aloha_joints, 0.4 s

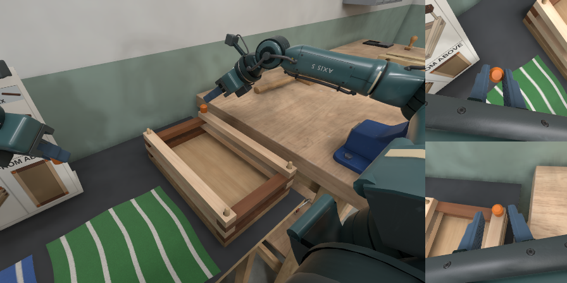R joints 106 84 -100 103 -85 47 -3, 535 -407 157, 70 26 -67, 35 -94 1, 38. L joints 100 26 -87 99 88 -69 25, 505 -10 167, 33 -38 -86, -76 -65 0, 21. Torso joints 283. Base. Head -39 38. Camera 97 -54 423, 61 -50 -61, -63 -78 0
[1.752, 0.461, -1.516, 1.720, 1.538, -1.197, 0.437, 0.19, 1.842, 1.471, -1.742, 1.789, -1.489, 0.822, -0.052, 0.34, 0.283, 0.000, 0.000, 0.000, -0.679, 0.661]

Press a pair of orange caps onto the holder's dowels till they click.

[1.749, 0.163, -1.533, 1.412, 1.521, -1.174, 0.428, 0.11, 1.853, 1.504, -1.728, 1.813, -1.481, 0.848, -0.062, 0.34, 0.283, 0.000, 0.000, 0.000, -0.679, 0.662]
